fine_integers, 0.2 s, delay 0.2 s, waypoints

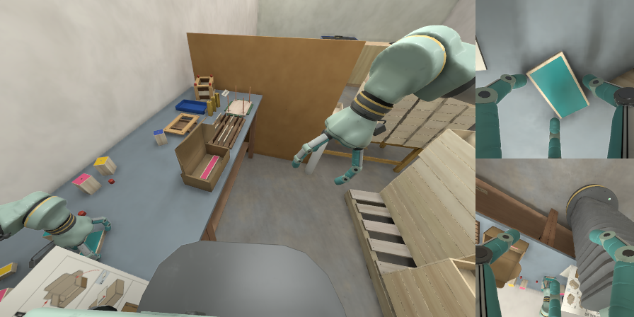R 400 -186 337, 1 26 -97, -97 22 5, 112, tips 0 -64 147, 55 32 147, -56 33 147. L 265 525 26, -2 6 -100, -27 96 6, 92, tips 0 54 147, 47 -27 146, -47 -27 147. Base. Head 3 45. Camera 106 6 635, 71 4 -71, 5 -100 0
40033,-18641,33675,-18419,23123,2918,11243,0,-6406,14682,5507,3218,14680,-5595,3269,14692,26542,52459,2568,4259,-30994,-931,9191,0,5391,14652,4678,-2667,14631,-4685,-2707,14670,0,0,0,513,7807

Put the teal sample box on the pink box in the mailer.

40006,-18720,33657,-18406,23114,2934,11254,0,-6367,14674,5478,3294,14756,-5619,3299,14697,26542,52459,1568,4271,-31016,-924,9075,0,5203,14652,4496,-2572,14631,-4501,-2609,14669,8,-6,0,488,7811
